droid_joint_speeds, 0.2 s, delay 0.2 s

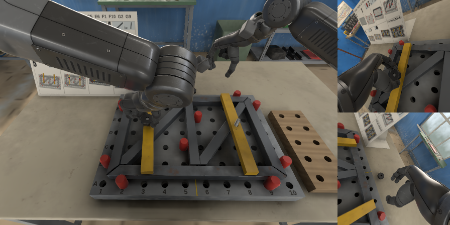R joints 100 42 -74 84 89 -72 2, 599 -170 146, -1 0 -100, 76 65 -1, 48, tips 15 16 124, 24 78 125, 6 78 126, -10 40 66, -21 39 59. L joints 132 13 -111 115 93 -94 139, 419 56 106, 0 0 -100, -71 -70 0, 28, tips 15 -25 124, 24 -68 125, 7 -69 125, -10 -43 56, -22 -42 50. Torso joints 209. Base. Head 0 41. Camera 141 -1 442, 67 0 -74, 0 -100 0

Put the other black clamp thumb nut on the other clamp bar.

[-0.20, -0.44, 0.05, -0.59, 0.14, 0.06, -0.74, 0.50, 0.000, 0.000, 0.000, 0.000, 0.000, 0.000, 0.000, 0.000, 0.000, 0.000, 0.000, 0.000, 0.000, 0.000, 0.000, 0.00, 0.00, 0.00, 0.00, 0.00, 0.00, 0.00, 0.86, -0.002, 0.009, 0.003, 0.000, 0.000, 0.000, -0.002, -0.005, 0.000, 0.000, 0.000, 0.000, 0.000, 0.000, 0.000, -0.001, 0.000, 0.000, 0.00, 0.00, 0.00]
